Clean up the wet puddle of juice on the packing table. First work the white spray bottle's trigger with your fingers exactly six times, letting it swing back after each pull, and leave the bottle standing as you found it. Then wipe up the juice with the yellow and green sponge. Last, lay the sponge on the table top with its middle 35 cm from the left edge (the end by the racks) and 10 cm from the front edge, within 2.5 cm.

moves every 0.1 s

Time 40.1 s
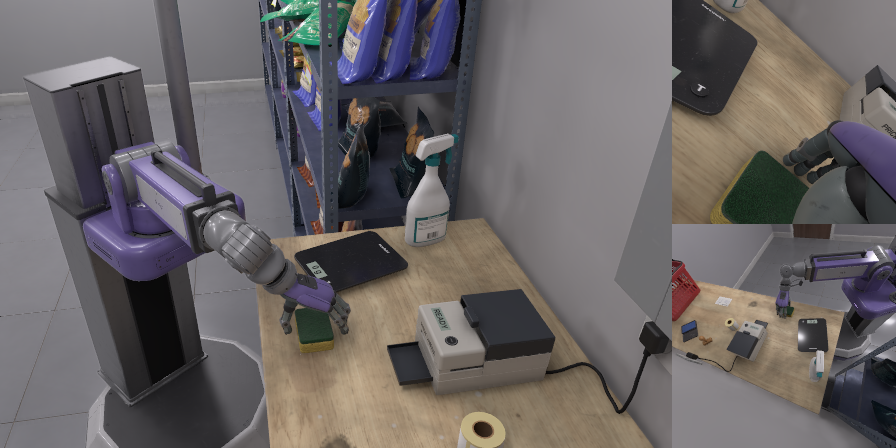C532 R491684455500600500598500519087t515496622i521598621m504599623r487599620l472598601e450637466

R499493500
R499482500
R502470497
R506459493
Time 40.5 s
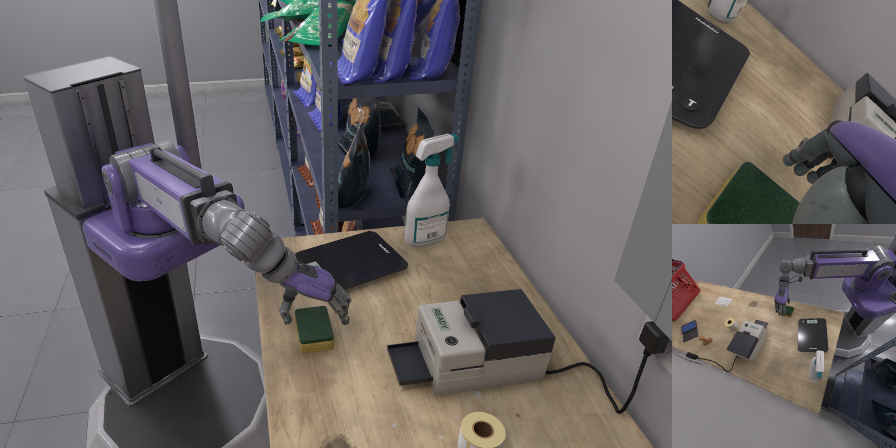C532 R492676454500600500598500519087t515496622i521598621m504599623r487599620l472598601e450632466

R511457489
R514462487
R514471487
R511479490
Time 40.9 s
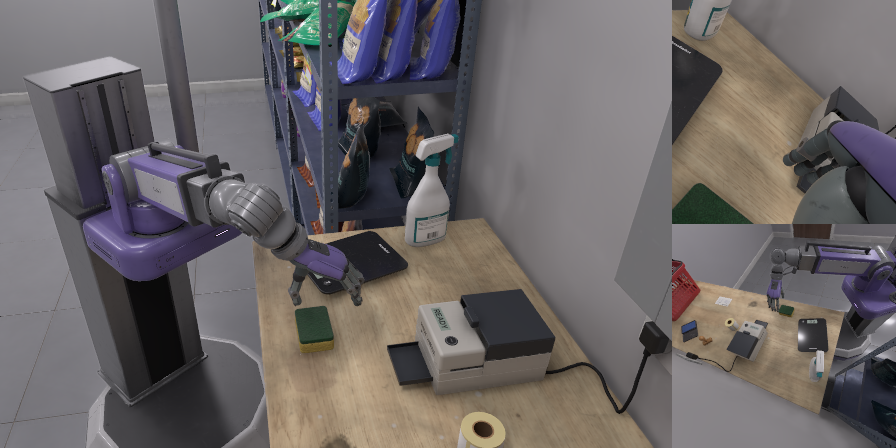C532 R497661449500600500598500519087t515496622i521598621m504599623r487599620l472598600e456619460

R506487494
hold
hold
hold
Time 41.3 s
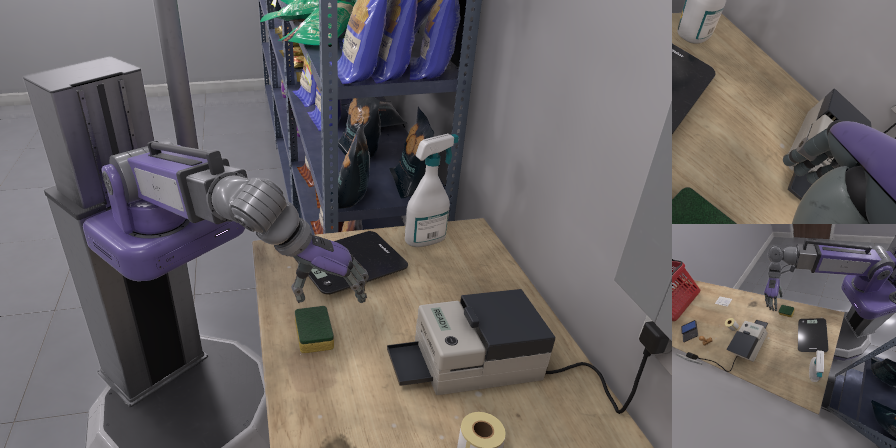C532 R498659448500600500598500519087t515496622i521598621m504599623r487599620l472598600e458616459

hold
hold
hold
hold
